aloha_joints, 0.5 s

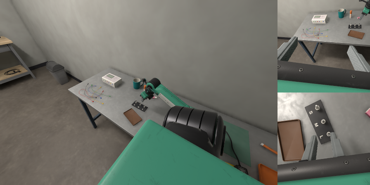R joints -20 41 32 114 -135 87 8, 415 -590 119, 36 -9 -93, -24 -97 0, 29. L joints 57 42 -32 122 -92 63 -26, 538 79 504, 33 -87 -37, -91 -19 -37, 110. Torso joints 728. Camera 102 -70 727, 43 -61 -66, -82 -58 0
[1.003, 0.728, -0.554, 2.138, -1.602, 1.103, -0.449, 1.00, -0.352, 0.724, 0.554, 1.995, -2.352, 1.514, 0.140, 0.26, 0.728]

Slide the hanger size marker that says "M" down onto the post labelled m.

[1.002, 0.727, -0.555, 2.136, -1.603, 1.102, -0.450, 1.00, -0.414, 0.704, 0.626, 2.069, -2.327, 1.552, 0.141, 0.26, 0.729]
